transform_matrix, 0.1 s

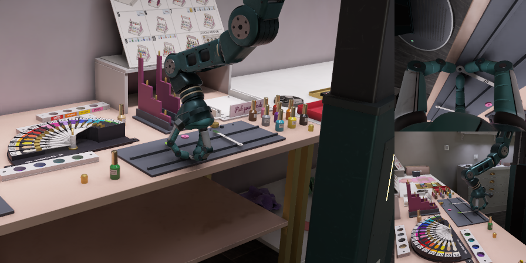R 335 -12 16, 0 0 -100, 96 -26 0, 20, tips 0 -18 136, 16 9 136, -16 9 137. Base. Camera -497 1040 564, 58 -74 -33, -78 -63 4
matrix: 0.263 0.965 -0.002 0.335 0.965 -0.263 -0.003 -0.012 -0.003 -0.001 -1.000 0.016; gripper: 0.020; thumb: 0.000 -0.018 0.136; index: 0.016 0.009 0.136; middle: -0.016 0.009 0.137
base: 0.000 0.000 0.000

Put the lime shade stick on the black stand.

matrix: 0.262 0.965 -0.002 0.334 0.965 -0.262 -0.002 -0.012 -0.003 -0.001 -1.000 0.016
